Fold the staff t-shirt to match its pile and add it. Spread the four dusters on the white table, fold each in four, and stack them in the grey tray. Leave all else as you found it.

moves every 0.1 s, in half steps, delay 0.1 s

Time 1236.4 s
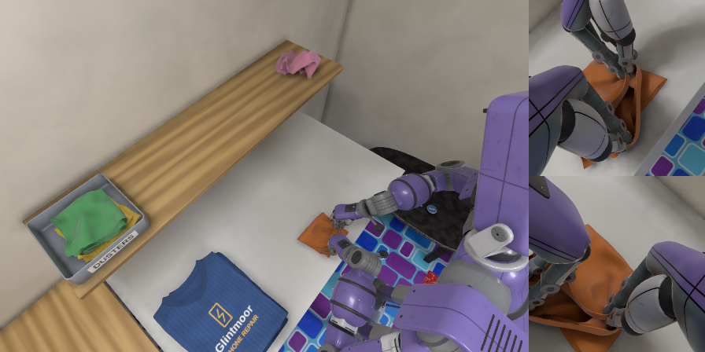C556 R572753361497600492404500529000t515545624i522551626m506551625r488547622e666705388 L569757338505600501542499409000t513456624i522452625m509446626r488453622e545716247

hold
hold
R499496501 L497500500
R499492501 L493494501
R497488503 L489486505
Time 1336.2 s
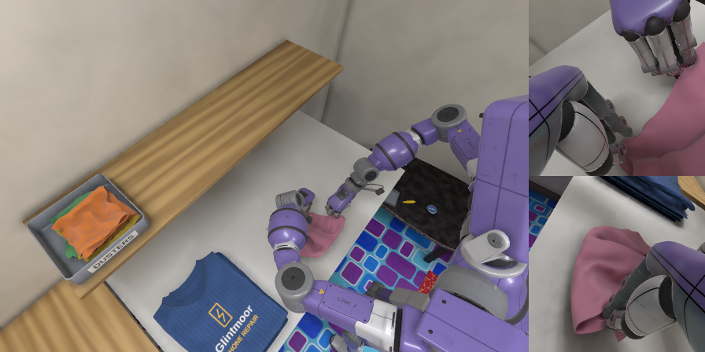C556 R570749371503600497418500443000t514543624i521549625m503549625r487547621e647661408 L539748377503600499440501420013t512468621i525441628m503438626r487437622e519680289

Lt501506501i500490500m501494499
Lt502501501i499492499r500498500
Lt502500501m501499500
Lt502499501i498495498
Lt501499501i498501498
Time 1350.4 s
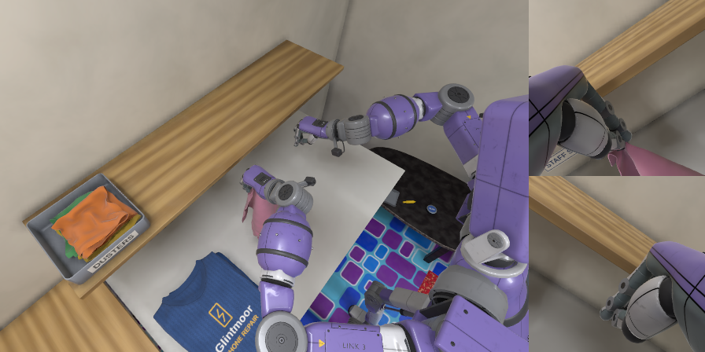C556 R528681406470594517425466557000t514550619i524546624m503550625r487551621e634640406 L492681364479594527568534435000t513453623i522450626m501448626r487453621e507652260

Ri503505502
hold
Rt495494501
hold
hold
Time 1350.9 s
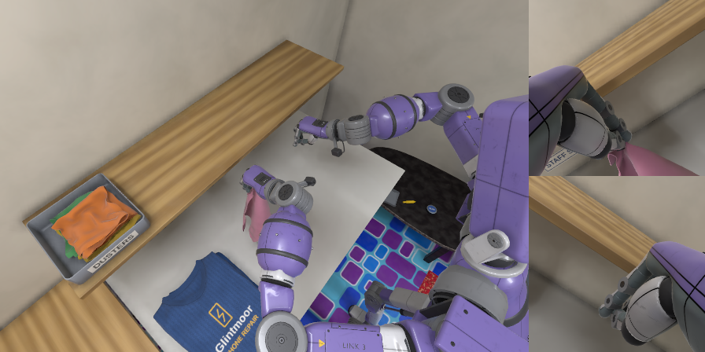C556 R528681406470594517425466557000t514548618i526549625m503549625r487551621e634640406 L492681364479594527568534435000t513453623i522450626m501448626r487453621e507652260

Rt495495502
hold
hold
hold
Ri500501500
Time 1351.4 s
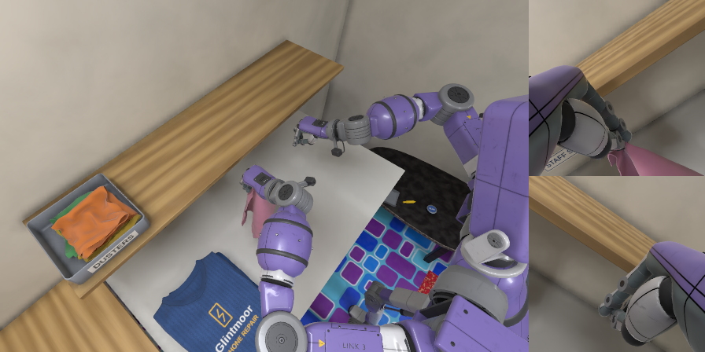C556 R528681406470594517425466557000t514548618i527550626m503549625r487551621e634640406 L492681364479594527568534435000t513453623i522450626m501448626r487453621e507652260

hold
R507504499499500499500t495492502i501504501m500504501r500503501 L506504494
R517510495496498496500t495483503i501513503m500510501r500510501 L513510485499500499500
R527518488495494491500t495475503i502520504m499519502r500514500 L522518474497500497500
R534524484493492490500t498480502i501516502m501514500 L529522464496502496500
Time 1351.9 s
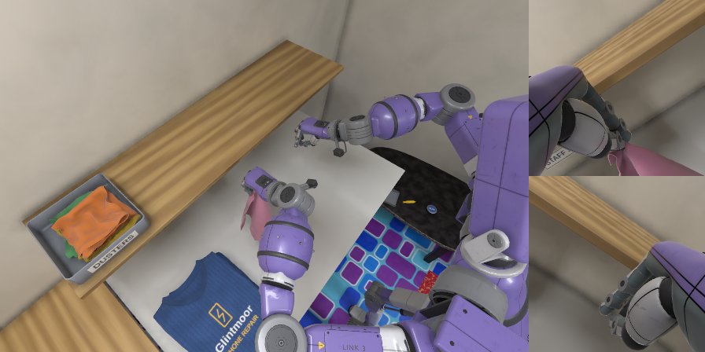C556 R530683405471595515424468557002t510538621i526554627m503555626r487557622e635641406 L493683362480594527568533434000t513453623i522450626m501448626r487453621e507652258

R539530483493492490500t501489501i499514501m501511500r500510500 L534526460496502496500
R537532481493492490500t503497501i497507498 L532526461496502496500
R533534480493492490500i499506498m500503500r500504500 L531528463496502496500
R529536478493494490500t502500501i498503497 L529528464494504494500
R527538477493494490500t502501501i498501498e513504502 L528528463494504494500e504500469
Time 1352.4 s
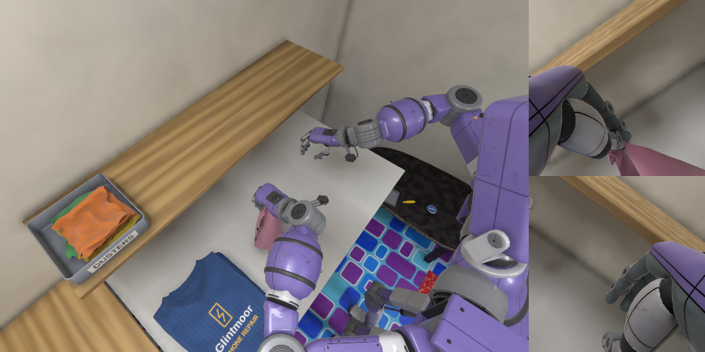C556 R540691400479597507418478553031t512523623i524570627m504570626r487569622e642643408 L502689352484596524568528432000t513453623i522450626m501448626r487453621e507655250

R527542477495494491500e513508502 L528528463494504497500
R525542477496494493500e510510502 L528526465494502497500
R525546477496492493500t501500501i499500500 L528528465496502496500
R522544477496492493500 L526528467496502496500
R522550477496494493500 L526530464494504494500
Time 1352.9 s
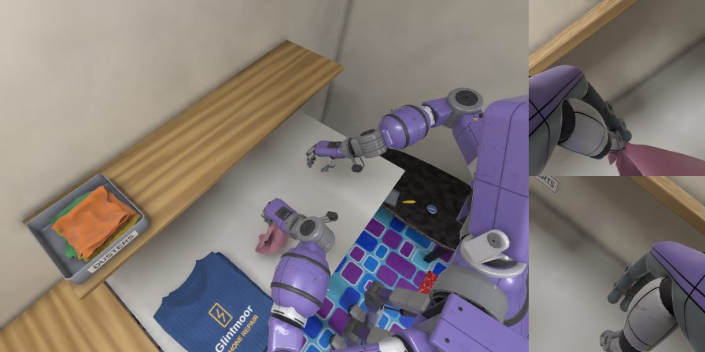C556 R547701393485599502414486548031t514524624i522570626m504570626r487570622e645645408 L509697342488597521567523429000t513453623i522450626m501448626r487453621e508656243

R520552475496494493500t501501500 L523528467494504494500
R519554474496492493500 L523530467
R512544478497494494500 L519524474496502496500
R508534482499496496500 L515518481
R504520490499498499500 L509510489t509461475
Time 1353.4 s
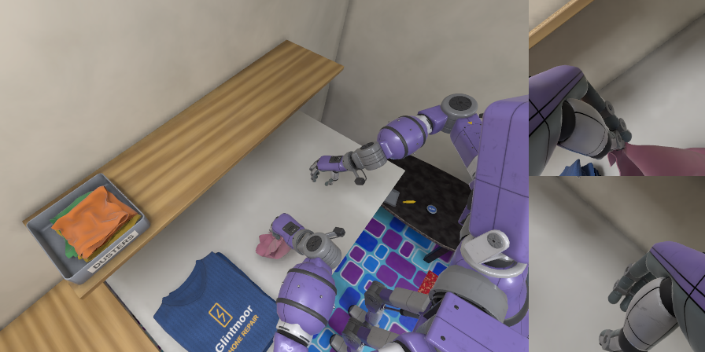C556 R551714387491600499410493544031t514524624i522570626m504570626r487570622e645651408 L515703334492598517566518427000t512453623i522450625m501447626r487453621e510659236

hold
Lm505517491
hold
hold
hold
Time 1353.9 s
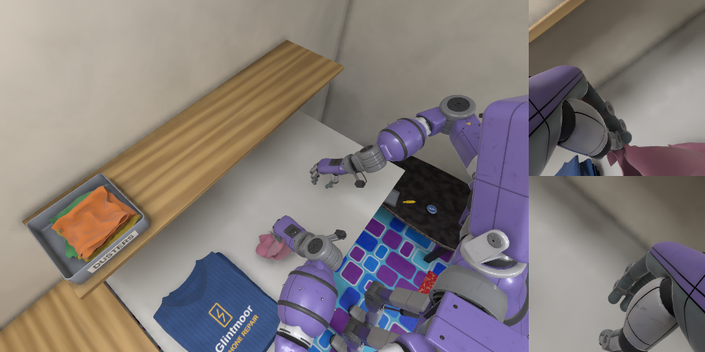C556 R552716386491600498410493543031t514524624i522570626m504570626r487570622e645652408 L516704333492598517566518427000t512453623i522452625m501446627r487453621e510660235

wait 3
R490508493500494500500e489492500 L502502496
R482516484500488497500e477496499 L503506492499502499500
R471524475500482497500e463506496 L506510489
R463530469500478497500e458512496 L507514485499502499500
R458534465500476497500e449512493 L509514483497502500500
R460536464500474497500e448512492 L509514483497502497500t509464477
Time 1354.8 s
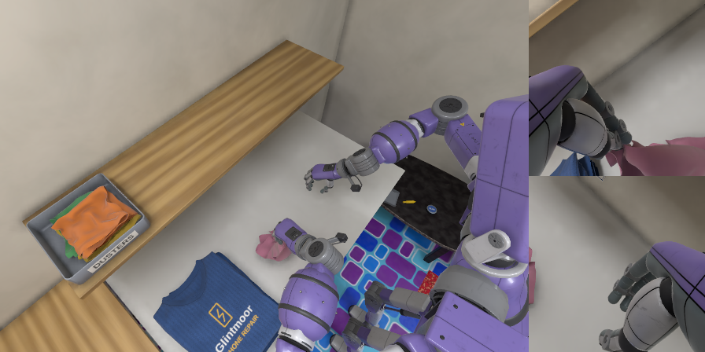C556 R546720382493600497406495532031t514524624i522570626m504570626r487570622e638653408 L517706331493598516565517426000t512450622i521457623m501444628r487453621e511660233

R457532464501474499500e448510489 L509512483497502497500i497518489
R458532465501476499500e449510487 L510514482t509468479
R460532464500474497500 L512512483499502499500
R461536465500474497500 L510516485497502497500
R458532465500474500500 L509514483
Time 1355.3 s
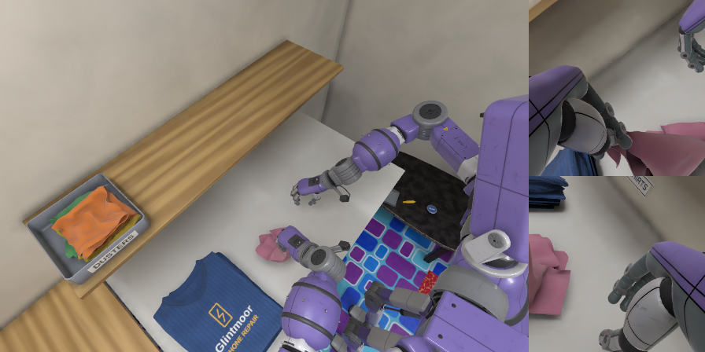C556 R536729372497600497401498510031t514524624i522570626m504570626r487570622e624655405 L520710326495599514564514424000t512446621i521458622m500444628r487453621e512660229

R458534465499476499500 L509514483497500497500
R457534464500474497500 L510512482497502497500
R458532465501476499500 L509512483
R467526471501480499500e454502475 L506512486497502500500
R478520480500486500500e465498481 L506508492
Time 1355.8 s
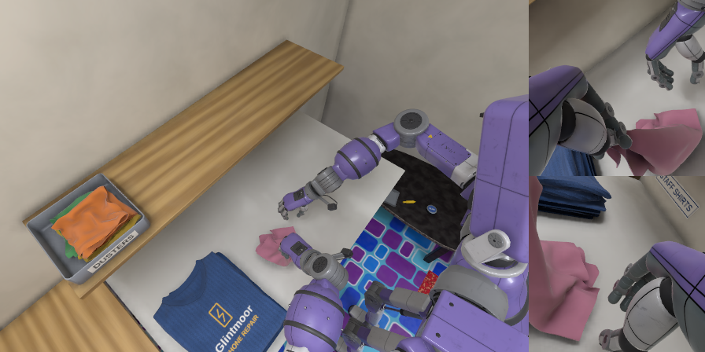C556 R525738363500600497401500487031t514524624i522570626m504570626r487570622e610658399 L522713322497599512563511423000t512446621i521458622m500444628r487453621e514661226

R486508491500492500500e482498490 L504504496
hold
hold
hold
hold
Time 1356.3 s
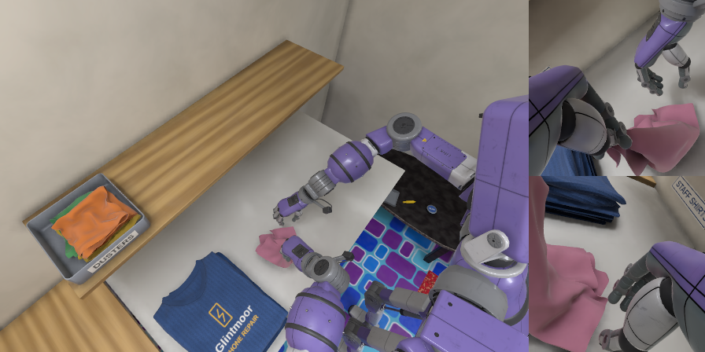C556 R522740361501600497402500480031t514524624i522570626m504570626r487570622e605658396 L523714321497599511563510423000t512446621i521458622m500444628r487453621e514661225

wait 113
R493502490500494500500t501498500i499501499m500501499r500502500 L503506497499500499500
R482504478500488500500 L507514496496502496500
R470508465500480500500i500501500m500501500 L512524492493504493500
R461510457501474499500 L514530492490506493500
R459510451501472499500 L516534490490506493500e497502506
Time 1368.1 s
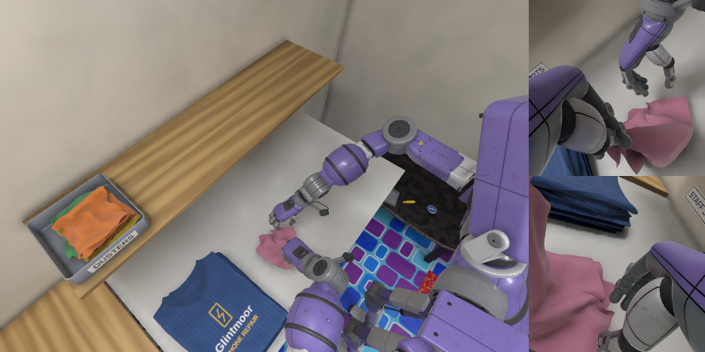C556 R517741355502600497405500470033t515522624i521571625m504571625r487572622e601659393 L525718319501600507561505421000t512446621i521458622m500444628r487453621e514662225

R459508451500472500500 L516534490490506493500
R459510451500470500500 L517534489490506493500
R459510454500470500500 L517532489490506493500
R457510452501472501500 L517532489490504493500
R460510455501474501500 L514532489490504493500
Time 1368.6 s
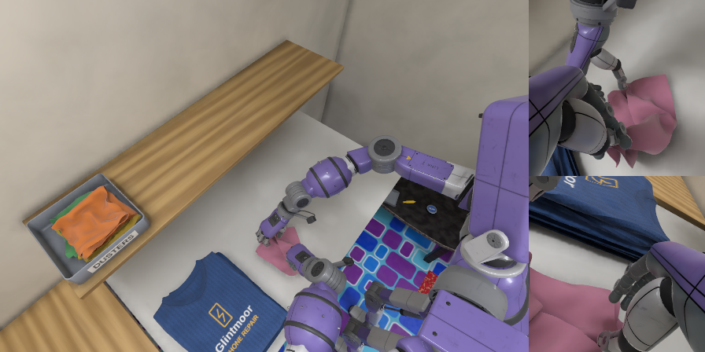C556 R507744343504600497416501446034t515522624i521571626m504571625r487572622e591668382 L529727316507600498557495418000t512446621i521458622m500444628r487453621e513664227

R467508460500476500500 L513528490493504493500
R478506471500482500500 L509520495494504494500
R488502484 L506510497
hold
hold
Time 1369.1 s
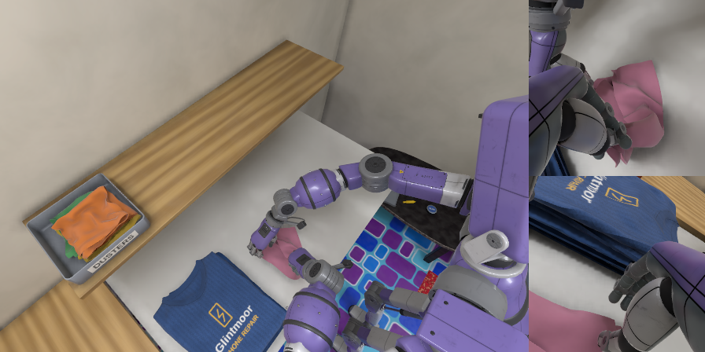C556 R500745335504600498425501434034t515522624i521571626m504571625r487572622e584675370 L532732315511599493554488417000t512446621i521458622m500444628r487453621e513666228

hold
hold
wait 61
R500506500501498499500
R500512500
R500520497500496500500e500522486
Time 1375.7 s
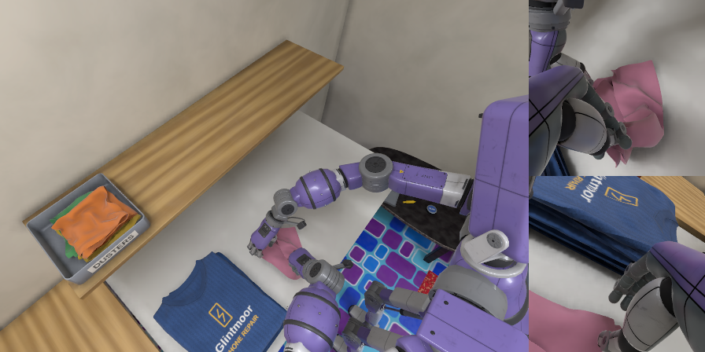C556 R500746335504600498425502434034t515522624i521571626m504571625r487572622e583675369 L532732315511599493555488417000t512446621i521458622m500444628r487453621e513666228

R500524497e502526484
R500528497500496500500e501524480
R501526499501496501500
R500526497501496501500
R500524497500496500500
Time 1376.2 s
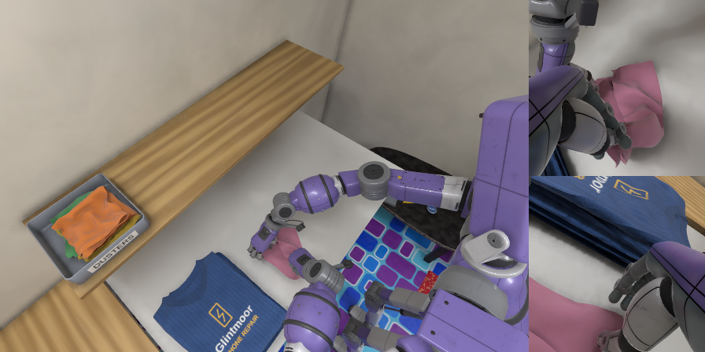C556 R500752335504600499427502432034t515522624i521571626m504571625r487572622e583680365 L532732315511599493555488417000t512446621i521458622m500444628r487453621e513665228

R500520497
R501516499501498499500
hold
hold
hold
